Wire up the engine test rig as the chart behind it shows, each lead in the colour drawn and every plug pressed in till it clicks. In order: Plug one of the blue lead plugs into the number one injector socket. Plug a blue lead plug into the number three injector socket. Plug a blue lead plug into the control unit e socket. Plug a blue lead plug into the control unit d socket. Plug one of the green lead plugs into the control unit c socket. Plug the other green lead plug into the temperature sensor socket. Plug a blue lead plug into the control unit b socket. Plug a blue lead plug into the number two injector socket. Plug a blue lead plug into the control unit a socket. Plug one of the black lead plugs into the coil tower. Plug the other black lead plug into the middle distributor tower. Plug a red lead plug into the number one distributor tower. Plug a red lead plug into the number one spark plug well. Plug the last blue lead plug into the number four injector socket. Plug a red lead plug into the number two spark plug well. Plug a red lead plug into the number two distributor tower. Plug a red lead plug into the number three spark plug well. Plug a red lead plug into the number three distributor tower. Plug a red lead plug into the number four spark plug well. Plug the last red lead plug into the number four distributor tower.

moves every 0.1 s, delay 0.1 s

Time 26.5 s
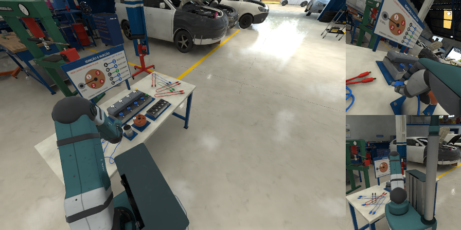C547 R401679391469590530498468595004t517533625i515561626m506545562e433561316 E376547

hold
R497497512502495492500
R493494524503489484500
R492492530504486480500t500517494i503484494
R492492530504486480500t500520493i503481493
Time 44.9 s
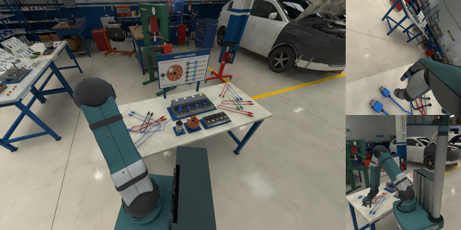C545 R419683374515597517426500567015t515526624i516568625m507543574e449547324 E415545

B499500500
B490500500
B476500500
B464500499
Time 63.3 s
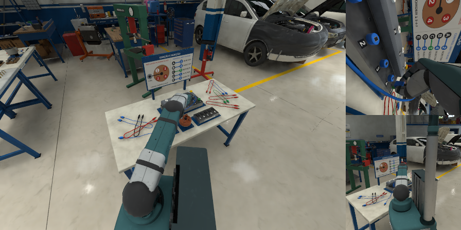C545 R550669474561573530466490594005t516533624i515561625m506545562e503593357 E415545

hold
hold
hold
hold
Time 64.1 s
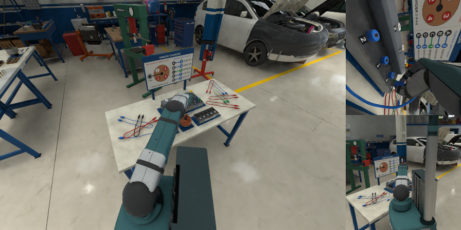C545 R551669473561573529467490594005t516533624i516561625m506545563e505592357 E415545

R500500500 B464498549
B457498559
R499500501 B457498558
B465498548
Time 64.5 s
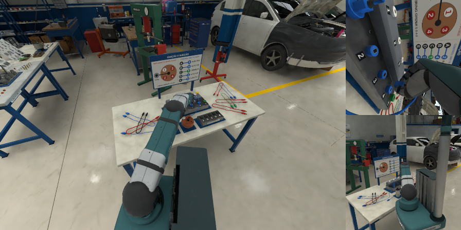C545 R551669473561574529467490594005t516533624i516561625m506545563e504592357 E415545

R499500500 B478499531
R500499499
R500499499
hold
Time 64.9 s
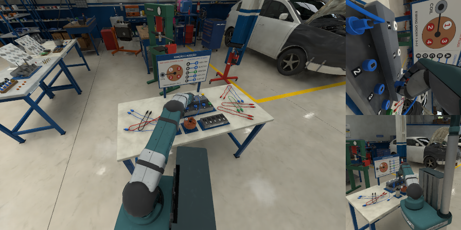C545 R551669473561573529467490594005t516533624i516561625m506545563e504592357 E415545

hold
hold
R500500500
hold
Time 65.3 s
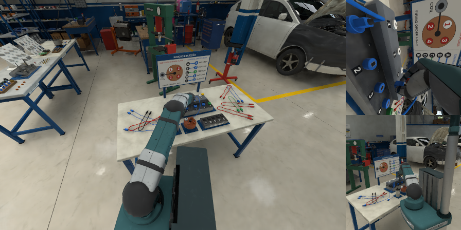C545 R551669473561573529467490594005t516533624i516561625m506545563e504592357 E415545

hold
R506504498499501500500
R510508496
R508507497
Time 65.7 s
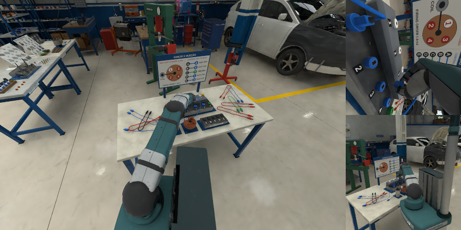C545 R553670472561574528468491594005t516533624i516561625m506545563e505594357 E415545

R503503499
hold
hold
R502506500499500500500
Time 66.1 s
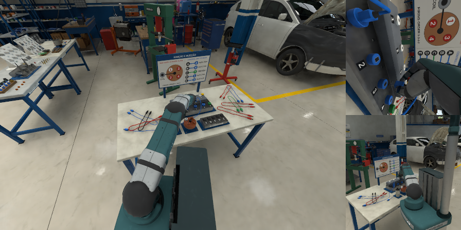C545 R554671472562574528468491594005t516533624i516561625m506545563e506594357 E415545

R503511500
R503511500
R501507500
R500505499
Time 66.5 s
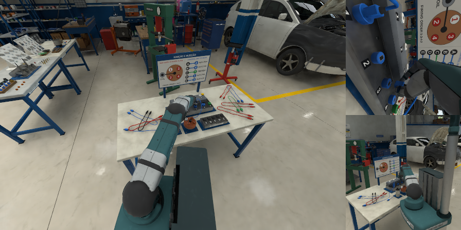C545 R555675472562574527468492594005t516533624i516561625m506545563e506597357 E415545

R500504500
R500504500
R500504500
R500503501497500501500
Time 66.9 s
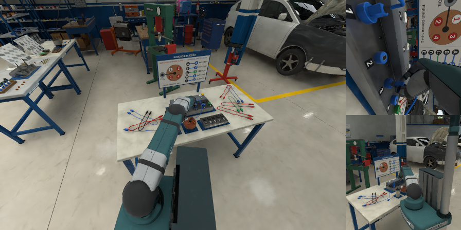C545 R555677472562574527468492594005t516533624i516561625m506545563e506598357 E415545

R501502502495500502500
R501502500499502503500
R501502498505503502500t501514496i502487496
R499503496507501498500t502516495i503484495
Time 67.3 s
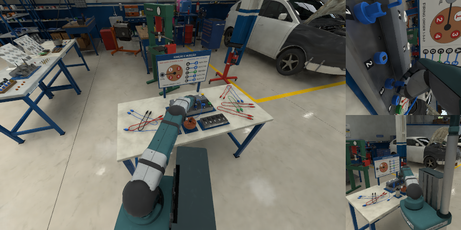C545 R555677472560576526470492595005t515533624i515561625m506545563e507600358 E415545

R498504497505498494500t502519494i503482494
R498504499499496494500t503521493i504479492
R499504501495496496500t503523491i504476490
R500503502496499500500t504525490i504473488
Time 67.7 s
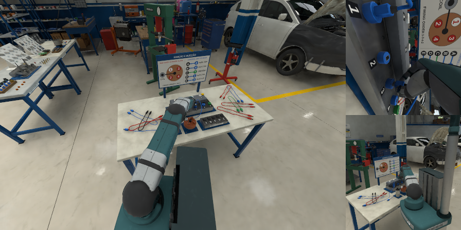C545 R555678472564571529466491594003t515535624i517562626m506545563e506598358 E415545

R501503500499502503500
R501503499500502503500
hold
R500503500
